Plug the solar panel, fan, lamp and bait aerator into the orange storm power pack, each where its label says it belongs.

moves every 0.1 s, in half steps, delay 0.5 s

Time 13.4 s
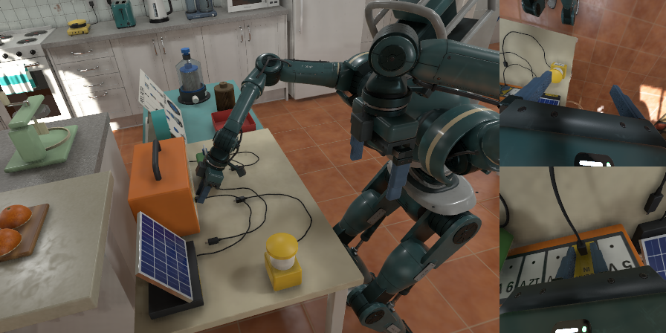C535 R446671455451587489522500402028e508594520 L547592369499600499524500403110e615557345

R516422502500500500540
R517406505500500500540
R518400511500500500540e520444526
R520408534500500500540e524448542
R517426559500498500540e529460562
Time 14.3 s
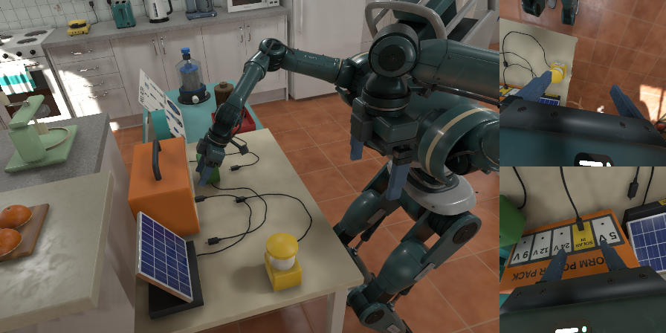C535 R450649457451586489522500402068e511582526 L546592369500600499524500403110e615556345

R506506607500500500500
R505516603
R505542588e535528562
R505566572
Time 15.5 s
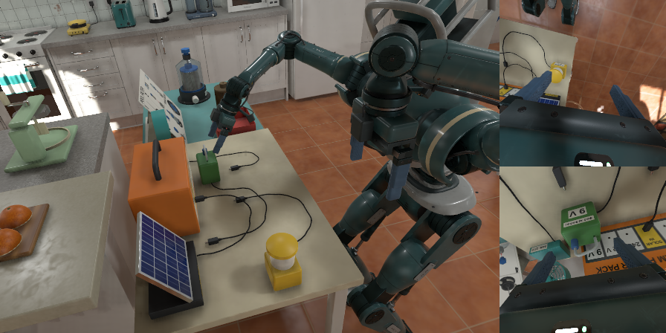C535 R455655507451587488523500403110e530592568 L546592369499600499524500403110e615557345

hold
hold
R495510495
R491524489
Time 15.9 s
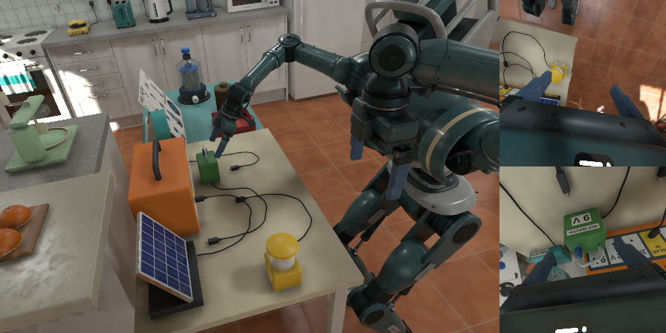C535 R455658507451587488523500403110e530592569 L547592369499600499524500403110e615557345

R477538485500498500500
R464546486
R462544487
R469534491
R481520495
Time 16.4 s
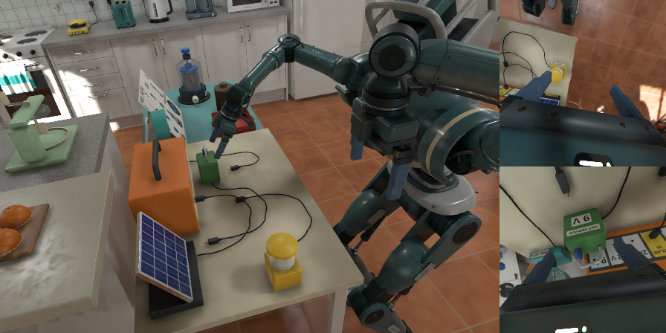C535 R455661506451587488523500403110e528593568 L547592369499600499524500403110e615557345

R488510497
R494504498
hold
R500502500
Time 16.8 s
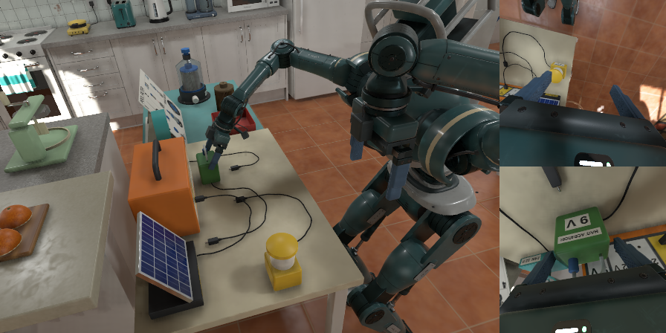C535 R448669504452587488524500403110e524595563 L546592369499600499524500403110e615557345

R500500500500500500460
R500500500500500500460
R500500500500500500460
R500500500500500500460
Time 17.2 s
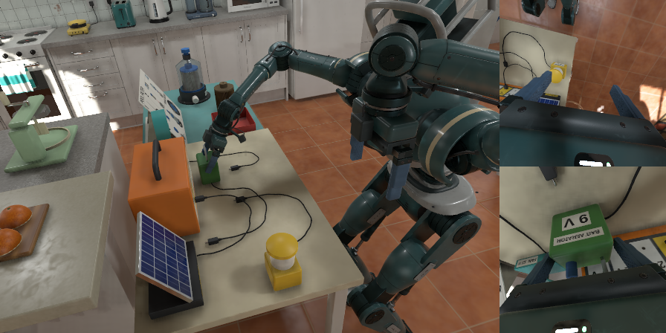C535 R446671504451587488524500403110e522597560 L547592369499600499524500403110e615557345

R500500500500500500460
R500500500500500500490
R500500500500500500490
R500500500500500500490
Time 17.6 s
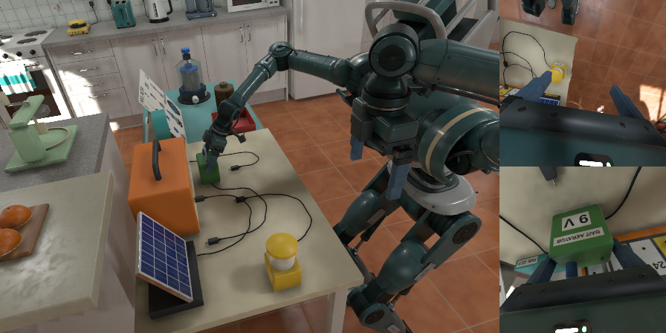C535 R446671504451587488524500403090e522597560 L547592369499600499524500403110e615557345

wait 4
R500486500
R504470501
R524456503499502502500
R554454507499506502500e529478531
R582470512500512500500e537482539
R596486514500518500500
R604498514500524500500
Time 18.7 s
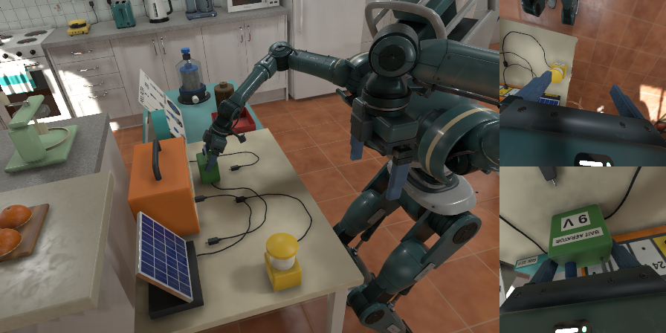C535 R446670504452587488524500403090e522596561 L546592369500600499524500403110e615557345

R605500512500524500500
R606500508501524498500e529524531
R603502502500524500500e518520517
R597508481500524500500
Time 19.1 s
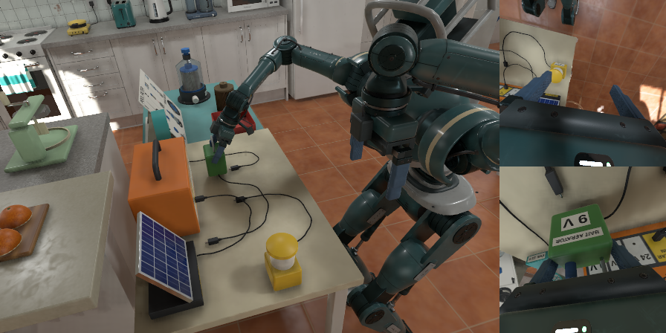C535 R459663505451587491518500402090e530593569 L546592369500600499524500403110e615556345

R592514459500522500500
R585514449500516500500
R575514452501508498500
R558510464501504498500
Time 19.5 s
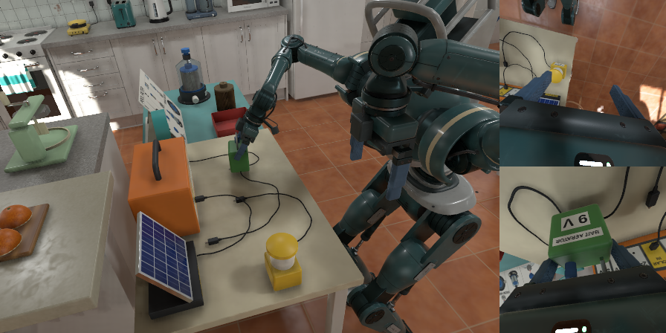C535 R480663508450587500500500400090e535597575 L546592369500600499524500403110e615556345

R538506475
R520502487
hold
hold
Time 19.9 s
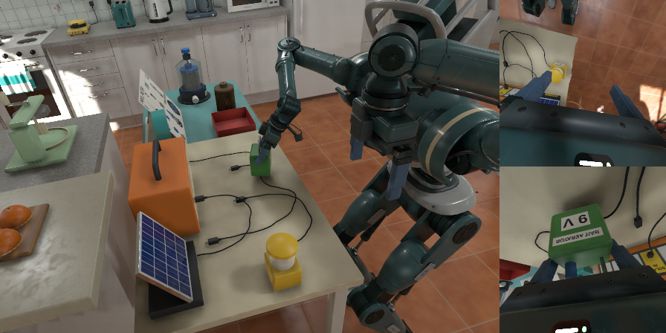C535 R499666500450586507487500401090e526596566 L546592369500600499524500403110e615556345

hold
R500506500
R500514500
R500516500
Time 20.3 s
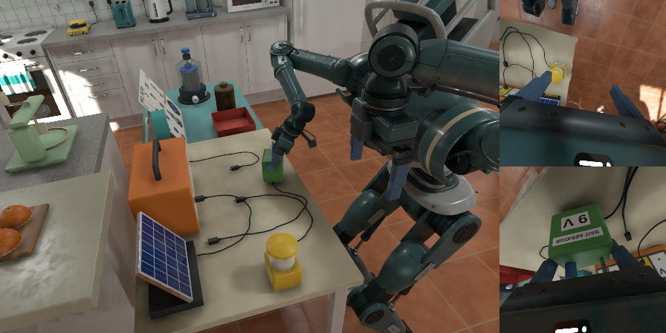C535 R506667495450587508486501401090e523596561 L546592369500600499524500403110e615556345

R500512500
R500506500
R502504501
hold
hold
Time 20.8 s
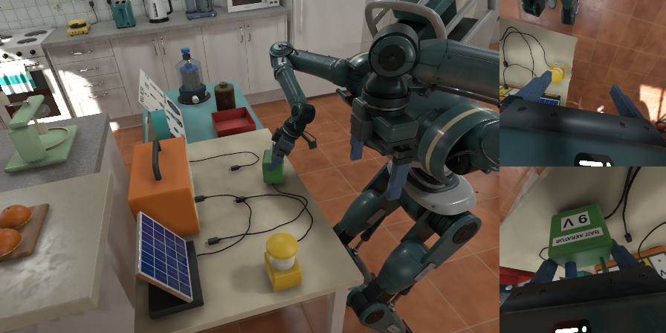C535 R505670495451587508486501401090e522598561 L546592369500600499524500403110e615557345

R500498500500500500500
hold
hold
hold
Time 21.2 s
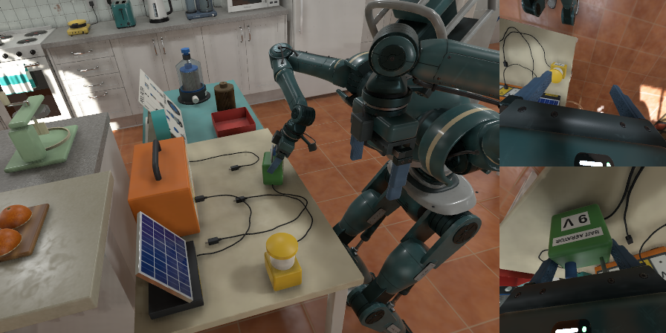C535 R505671495450586507486500401090e522598561 L547592369499600499524500403110e615556345

R500500500500500500520
hold
R500500500
hold
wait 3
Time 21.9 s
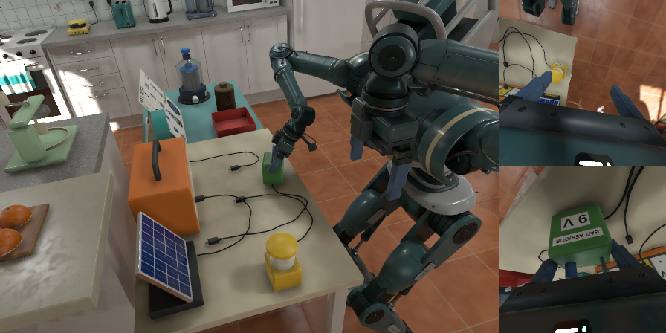C535 R505671495450586507486500401096e522599562 L547592369499600499524500403110e615557345

hold
R496486501
R487470503501500498500
R465450505501498498500
R442438509500496500500
R417450516500484500500
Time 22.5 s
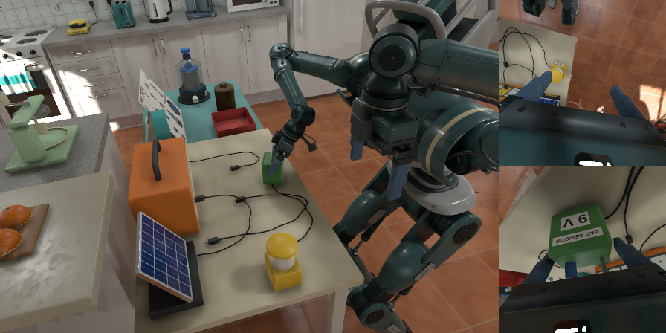C535 R505671495450586507486500401110e522598561 L547592369499600499524500403110e615557345

R403474527500470500460
R411504550499462502460
R432526573499462502460
R453538578499464502460
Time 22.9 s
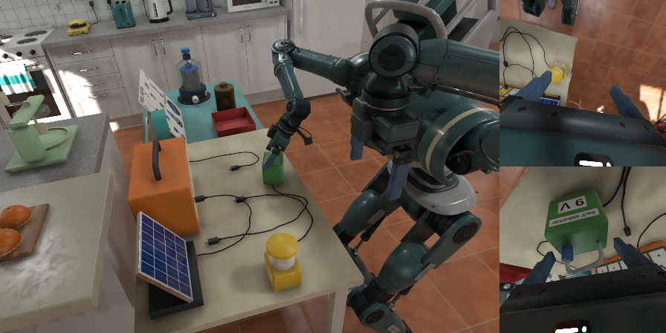C535 R498662496450587506487500401110e526594565 L547592369499600499524500403110e615557345

R466536570500468500460
R478526548502478501460
R488516530501488502460
R494508515
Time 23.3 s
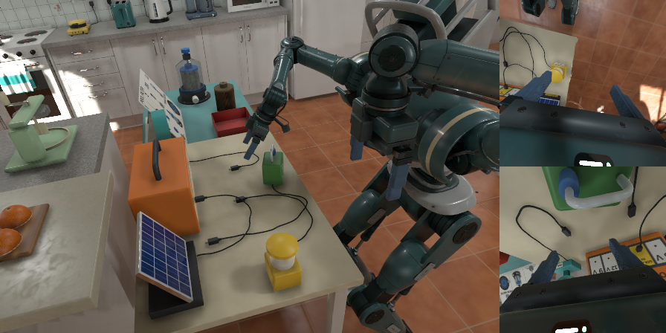C535 R481661506450587494511500401085e537598577 L546592369499600500524500403110e615557345

R496502507500498500500
R499500502
hold
hold
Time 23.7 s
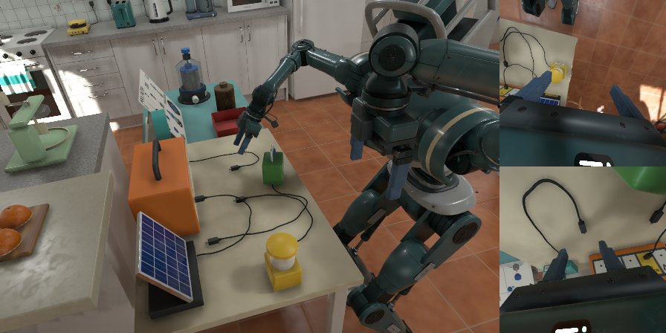C535 R476667517452587486527500404049e546603583 L546592369499600499524500403110e615557345

R496512493
R491526487e477492485
R484548481500498500500
R481562480500496500500
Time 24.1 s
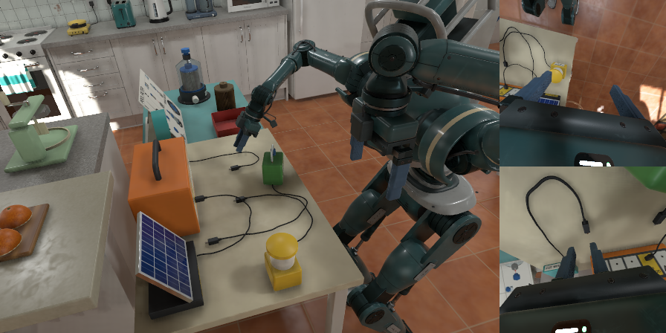C535 R475667518452587486528500404027e547603583 L547592369499600499524500403110e615557345

R486566484
R490554491
R495536496
R496520499
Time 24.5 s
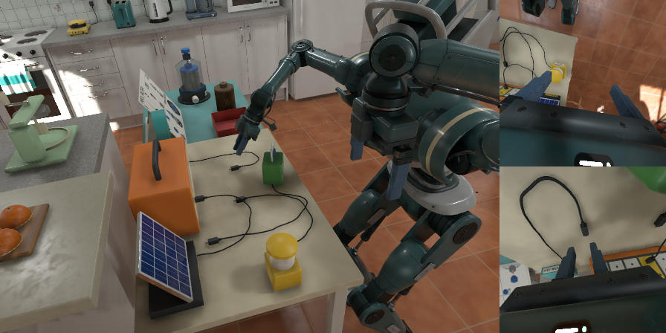C535 R473672516452586485529500404027e543602581 L547592369499600499524500403110e615557345

R498510499
Re501510502
hold
hold
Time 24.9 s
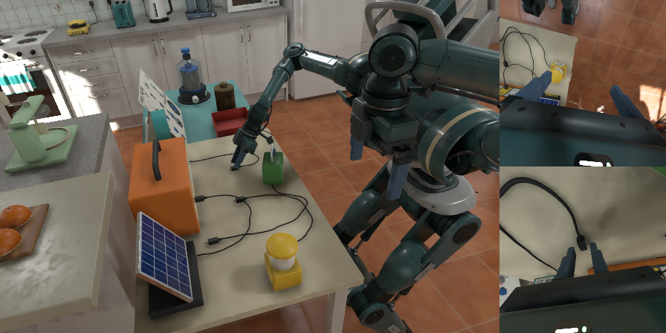C535 R471684513452587485530500405027e537604577 L546592369499600499524500403110e615557345

hold
R500500500500500500472
hold
hold
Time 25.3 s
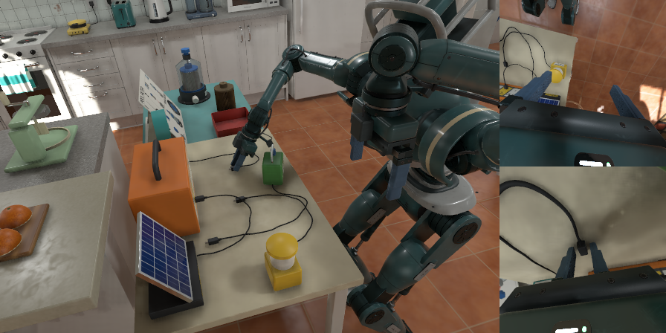C535 R471685513452587485530500405027e537606577 L547592369499600499524500403110e615556345

hold
hold
hold
hold
hold
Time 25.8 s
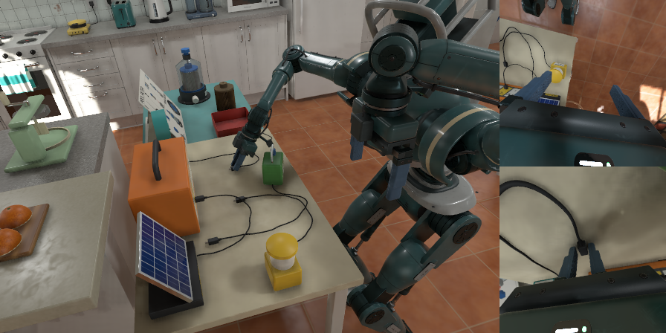C535 R471685513452587485530500405015e537606577 L547592369499600499524500403110e615557345

R498482499
R496462499
R492432498500502500500
R488414492500504500500
R475410470500506500500
R463422446500506500500
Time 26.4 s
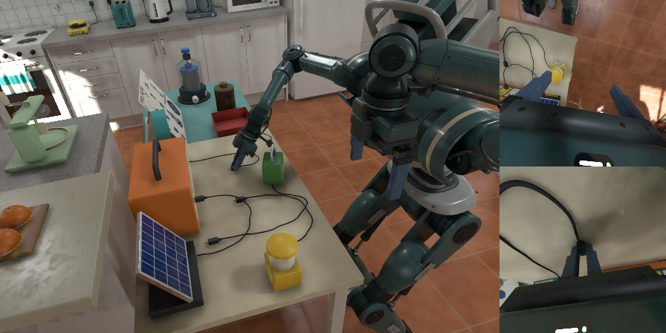C535 R471684513452587485530500405014e537605577 L546592369499600499524500403110e615557345

R450450424500506500500
R444484410500506500500e421474416
R443514405500506500500
R445532412500506500500
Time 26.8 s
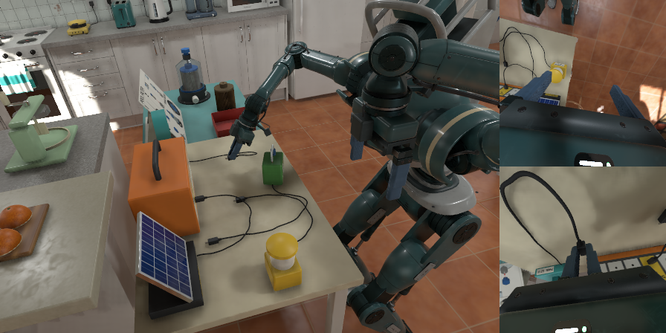C535 R468668511452586486527500404014e537601577 L547592369499600499524500403110e615557345

R449546438
R450548463
R459532483499500502500
R469514491
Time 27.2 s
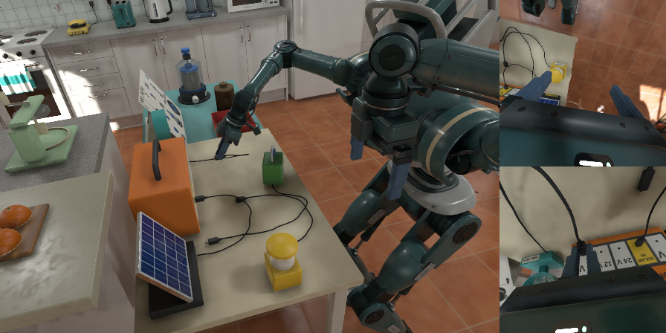C535 R457662493452587488523500403014e522596561 L546592369499600499524499403110e615556345

R482502497
R492500500
hold
hold
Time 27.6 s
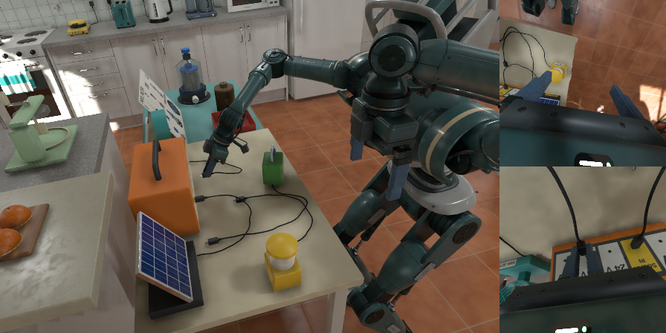C535 R447670484452587489521500402014e515599550 L546592369499600499524499403110e615556345

hold
R496502501
R492504500
R488504497
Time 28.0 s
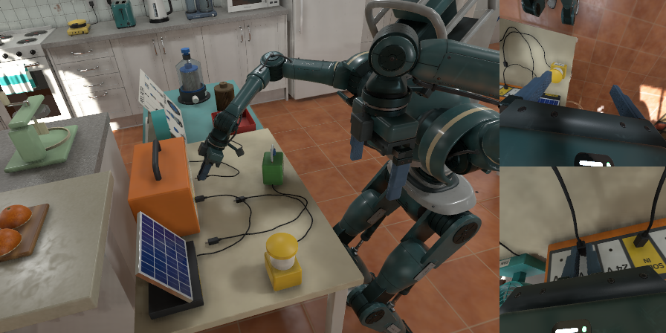C535 R444671483451587489521500402014e513601547 L547592369499600499524500403110e615556345

R485502496
R482500497
R482500497
R480500497
R478500496
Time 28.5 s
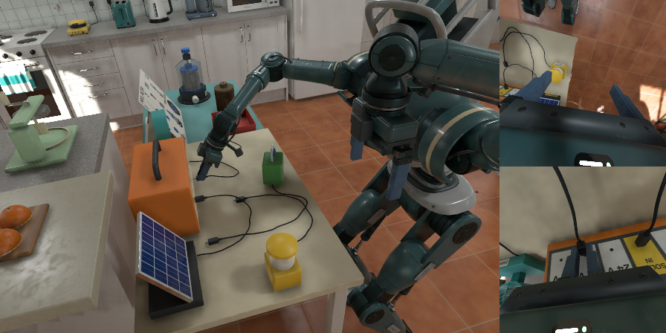C535 R443672483451587489521500402014e513601546 L546592369499600499524500403110e615556345

R476500497
R480500497
hold
hold
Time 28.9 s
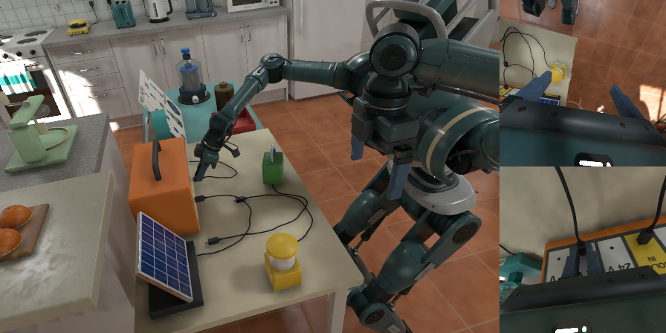C535 R441672482452587490521500402014e512602543 L547592369499600499524500403110e615556345

R492500500
R501500502
R503500503
R504500501
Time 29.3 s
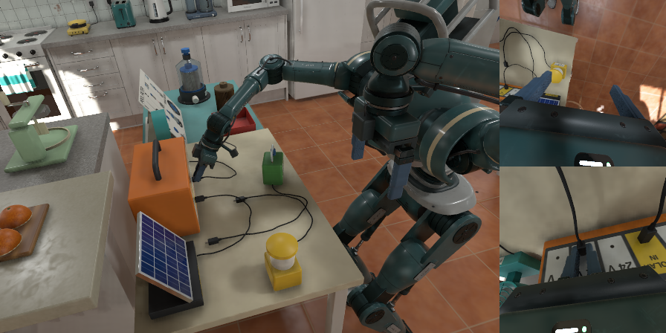C535 R440672482453588490521500402014e512602542 L547592369499600499524500403110e615556345

hold
hold
R504500501500500500514
hold
hold
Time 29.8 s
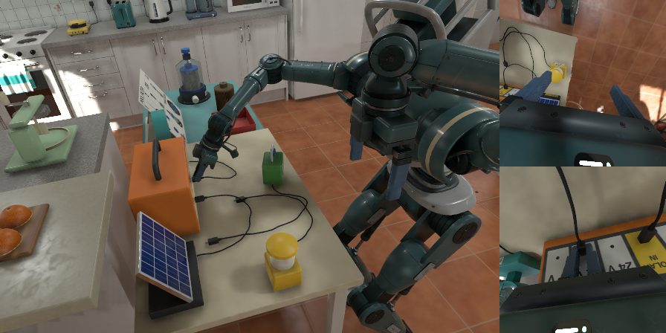C535 R440672482451587489522500402014e512602544 L546592369500600499524500403110e615556345

hold
hold
hold
R506486502
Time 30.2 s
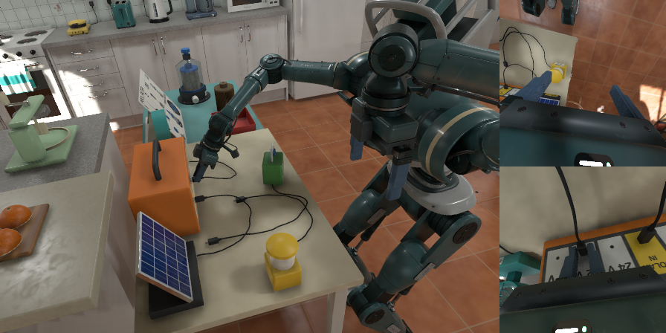C535 R440672482451586489522500402027e512602544 L547592369499600499524500403110e615556345

R513472504
R529452502
R547440496
R568444488
R585460478501498498500e516466519
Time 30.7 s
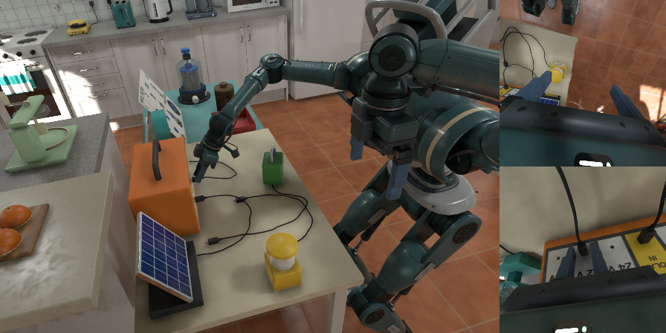C535 R441671483451586489522500402028e512602544 L546592369500600499524500403110e615556345

R593482470
R597496465501498498500
R597512465
R590524467500498500500
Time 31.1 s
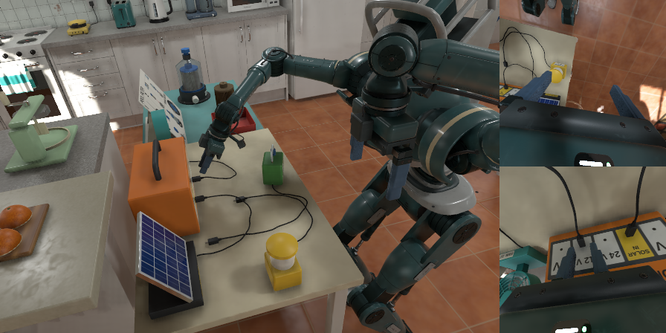C535 R450660482451586489521500402028e516596550 L547592369499600499524500403110e615556345

R571538474
R548542482501498498500
R525536490501498498500
R512522495
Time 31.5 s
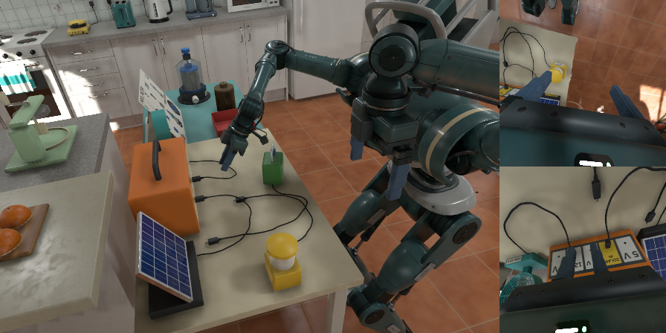C535 R470658475451587488523500403028e517592551 L547592369499600499524500403110e615557345

R504512499
R502506501
hold
R500500500
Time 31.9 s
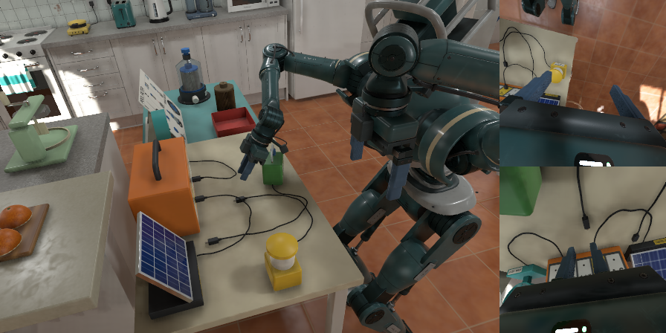C535 R481666471452587488524500403028e515595549 L546592369499600499524500403110e615557345

hold
hold
R497512495500500500495
R492528492
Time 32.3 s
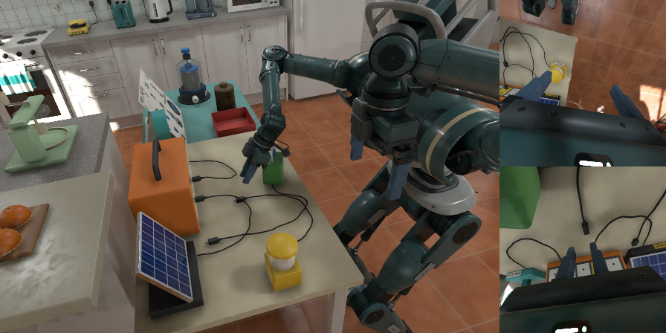C535 R482667471452587488524500403028e515596548 L547592369499600499524500403110e615557345

R485548486
R480562482
R481562485
R486550490
R491532495499498502500
R494520498
hold
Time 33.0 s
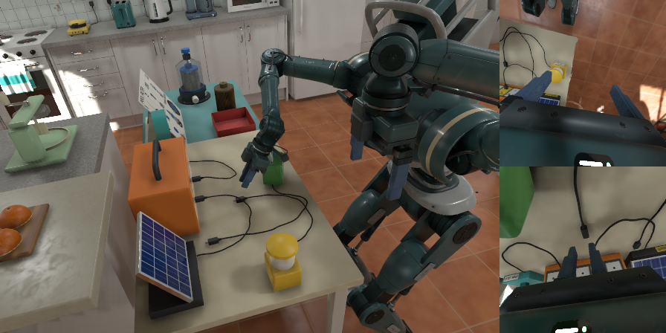C535 R479675469452587488524500403023e512601544 L547592369499600499524500403110e615557345

R499504498
hold
R500500500500500500477
hold
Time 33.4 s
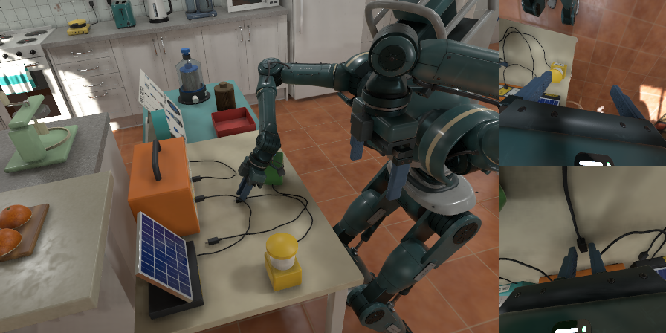C535 R477684467451587488525500403023e511606541 L547592369499600499524500403110e615557345

hold
hold
hold
hold
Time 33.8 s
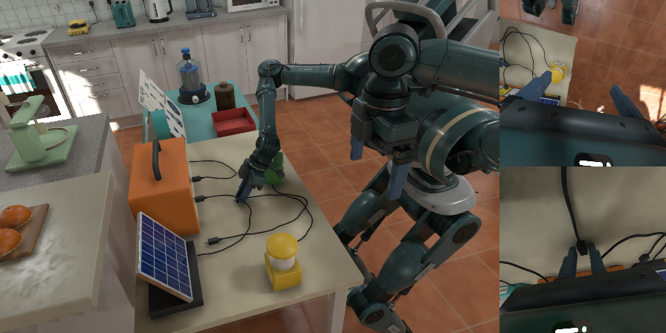C535 R476685466451586488525500403021e511606541 L547592369499600499524500403110e615557345

R498486499e500484500
R496468499
R495444496
R491428493500502500500
R480418476
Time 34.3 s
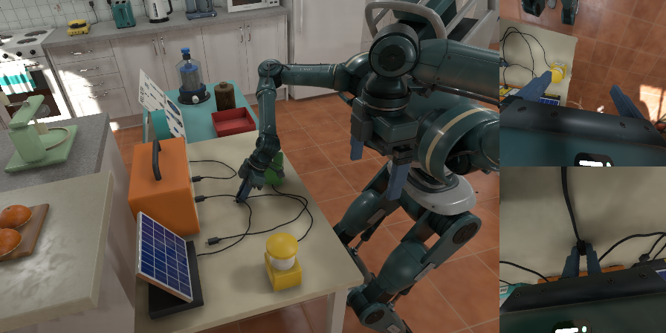C535 R476685467451586488525500403014e511606541 L547592369499600499524500403110e615557345

R470428457501504498500
R461456431
R456488419500502500500
R451520422499502502500
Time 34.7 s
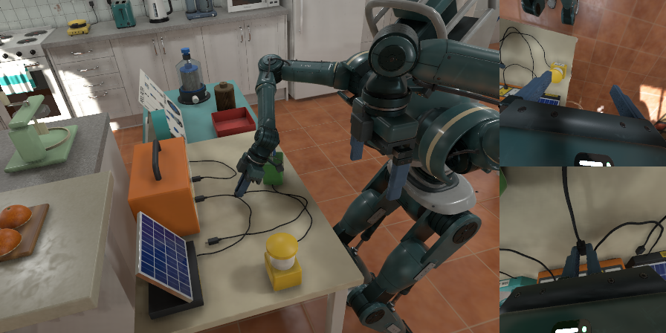C535 R475676466451586488525500403014e511602542 L546592369499600499524500403110e615556345

R445538437
R445538460498502501500
R450528480
R463516492
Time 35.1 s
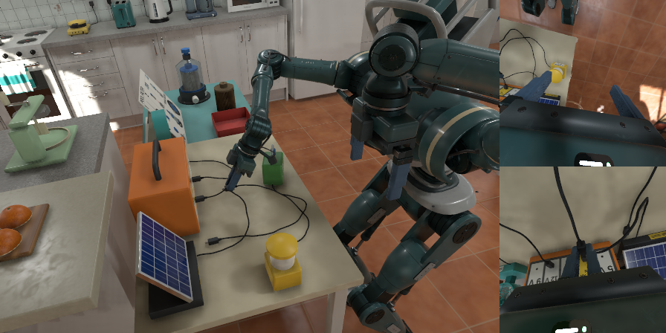C535 R468665453452587489522500403014e509596530 L547592369499600499524500403110e615556345

R476506496
R488500497
R494500498
hold
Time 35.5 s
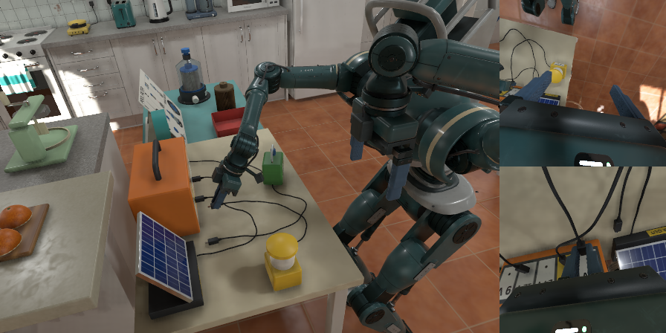C535 R457671444451587489521500402014e507602517 L546592369499600499524499403110e615556345

hold
hold
R496498499
R490498497
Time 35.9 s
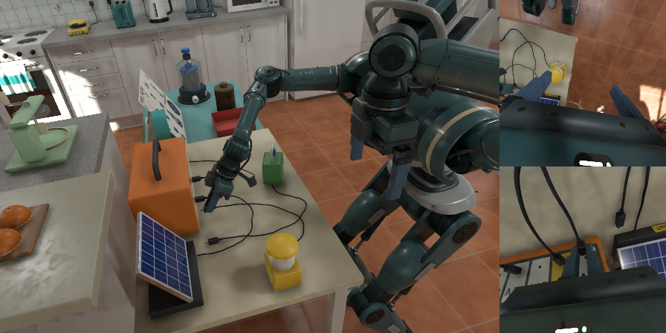C535 R453672443451587489521500402014e507603516 L547592369499600499524500403110e615556345

R487498496
R485498496
R483498495
R483500495
R482500497
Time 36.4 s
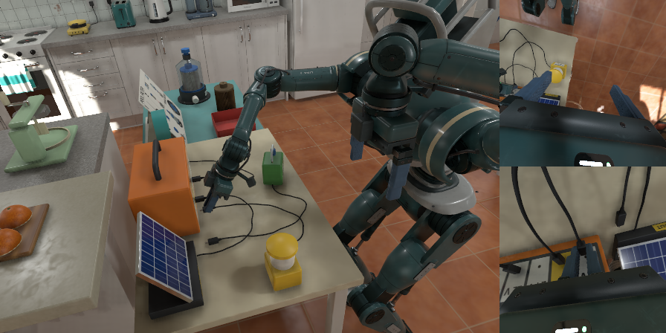C535 R452672443451586489521500402014e507603515 L547592369499600499524500403110e615556345

R480500497
R478500496
R476500496
hold
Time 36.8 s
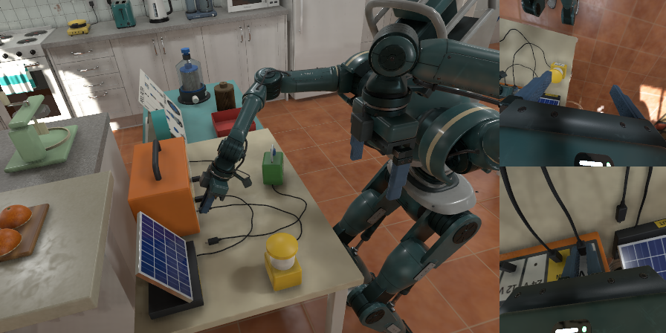C535 R450672442452587489521500402014e507604513 L547592369499600499524500403110e615556345

hold
hold
R494500498
R502500501
